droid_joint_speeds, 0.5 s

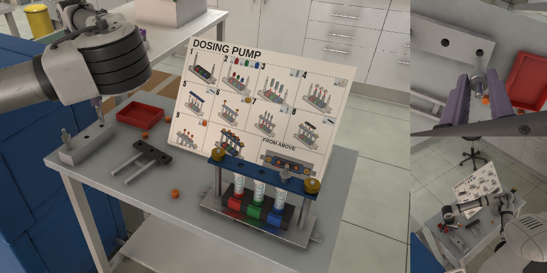R joints 52 100 -92 117 98 -84 121, 675 45 128, 0 -1 -100, 85 53 0, 21. Torso joints 689. Base. Camera 167 -597 579, 68 41 -61, 50 -86 -1

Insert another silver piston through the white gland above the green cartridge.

[0.50, 0.06, 0.20, -0.04, 0.14, -0.16, -0.51, 0.89, 0.001, 0.000, 0.000, 0.000]
